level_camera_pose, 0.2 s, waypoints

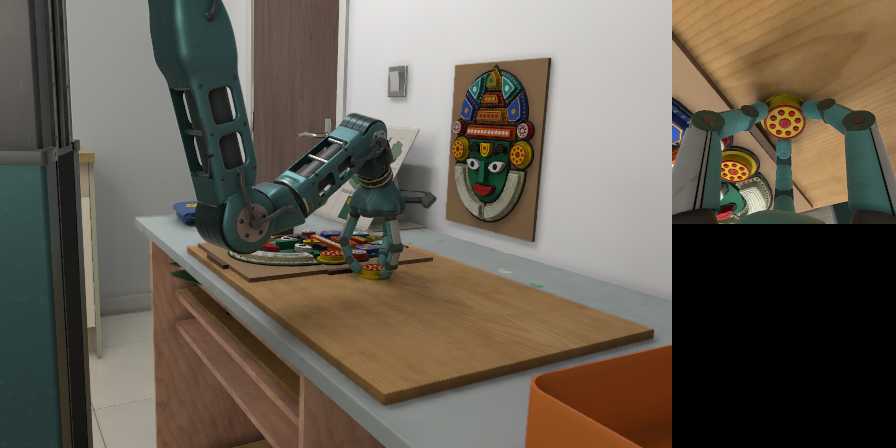R 78 268 1047, 1 100 0, -47 1 -88, 43, tips 0 -28 152, 27 15 153, -27 15 153. Base. Camera 302, 1 18 98, 100 -3 0
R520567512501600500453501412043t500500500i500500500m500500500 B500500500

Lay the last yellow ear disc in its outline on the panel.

R520566512501600500453501412029t500505498i492496497m507496497
